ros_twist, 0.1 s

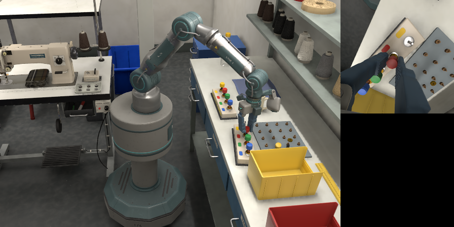R 551 -270 78, -1 0 -100, 86 51 -1, 23. Camera 357 -1580 1025, -10 82 -56, 99 12 0

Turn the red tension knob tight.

twist: {linear: {x: 0.006, y: -0.021, z: -0.001}, angular: {x: -0.02, y: 0.00, z: -2.23}}
gripper: {position: 0.014}
